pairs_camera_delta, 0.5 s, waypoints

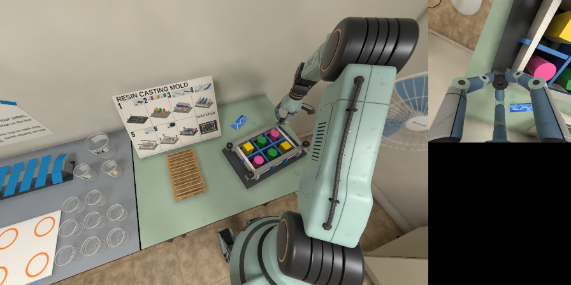R 344 -116 824, -1 55 84, -95 25 -18, 24, tips 0 -19 146, 18 9 146, -17 10 146. Base. Camera 1515, 0 -54 -84

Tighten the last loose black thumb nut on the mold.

position x=+0 y=-1 z=+0 rotation rx=-0.5 ry=+34.8 rz=+52.4 grip=-16 thumb thumb_x=+0 thumb_y=+13 thumb_z=-6 index index_x=-18 index_y=-8 index_z=-9 middle middle_x=+15 middle_y=-11 middle_z=-9
